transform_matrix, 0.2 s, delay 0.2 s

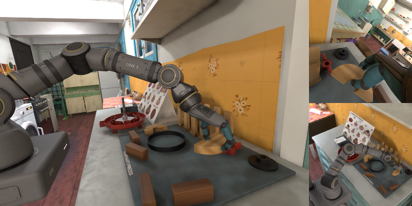R 615 -181 83, 20 8 -98, 37 -93 0, 33, tips 13 16 104, 17 61 105, 3 61 105. Base. Camera 353 -484 282, 29 93 -20, 95 -31 -8
matrix: 0.908 0.369 0.199 0.615 0.361 -0.929 0.076 -0.181 0.214 0.003 -0.977 0.083; gripper: 0.033; thumb: 0.013 0.016 0.104; index: 0.017 0.061 0.105; middle: 0.003 0.061 0.105
base: 0.000 0.000 0.000

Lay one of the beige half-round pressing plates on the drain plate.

matrix: 0.778 0.606 0.167 0.585 0.592 -0.796 0.130 -0.066 0.211 -0.003 -0.977 0.089; gripper: 0.018; thumb: 0.014 0.037 0.099; index: 0.017 0.048 0.102; middle: 0.003 0.053 0.103
